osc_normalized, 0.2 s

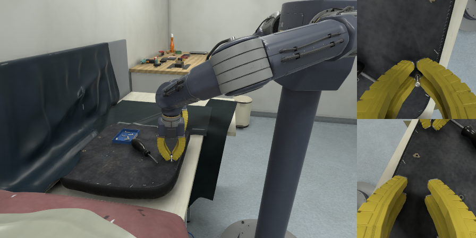R 522 3 95, 1 77 -64, 100 1 3, 31. L 546 191 84, 0 -5 -100, -100 -1 0, 2. Camera 548 957 563, -3 -92 -39, -100 3 1

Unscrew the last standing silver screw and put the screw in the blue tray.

[0.000, 0.000, 0.000, 0.000, 0.000, 0.000, 0.46, 0.040, 0.012, 0.000, 0.002, 0.004, 0.711, 1.00]
